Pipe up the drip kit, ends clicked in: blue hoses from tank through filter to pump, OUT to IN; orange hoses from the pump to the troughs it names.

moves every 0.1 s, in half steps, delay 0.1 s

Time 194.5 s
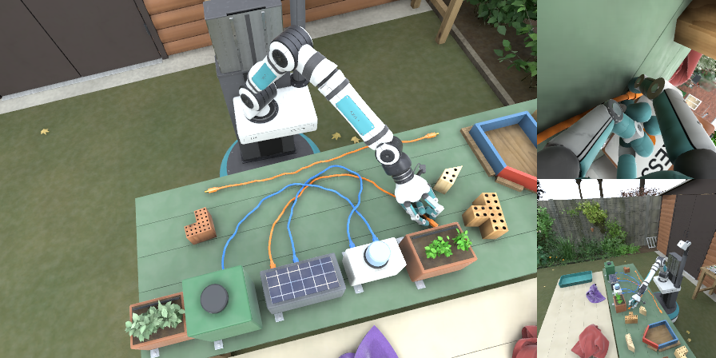C561 R599756347548564440486438423032t500530596i515496649m516522608r492512649l516504613e502672448

Ri490499497r502491497
Ri492500497r502493497
hold
hold
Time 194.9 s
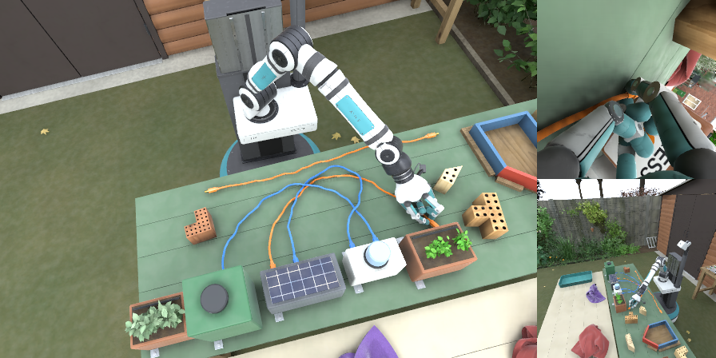C561 R599756347548564440486438423030t500530595i511496649m516522608r493509649l516504613e502672448

R493486501
R490466501501504501500
R489444505503514500500
R486440508503524500500i497502498r503498498
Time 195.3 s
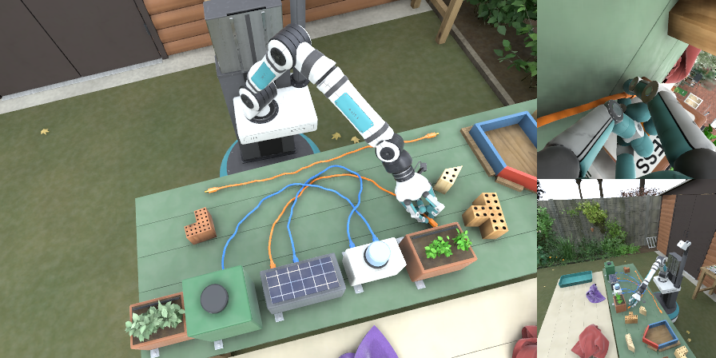C561 R598752347546565439485438423029t500530596i509494649m516522608r491507648l516504613e501671449

R489456505500520500500
hold
hold
hold
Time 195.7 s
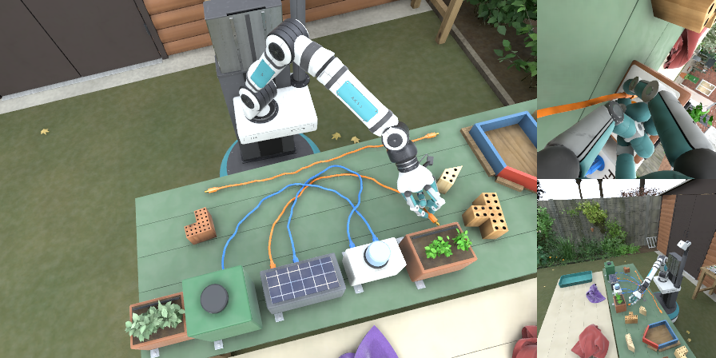C561 R596745348539565435476439424029t500530595i510494648m516522608r492507648l516504613e499669452

R484474512501514501500
R470452523501530501500
R457454527501536501500
R456476520501534501500
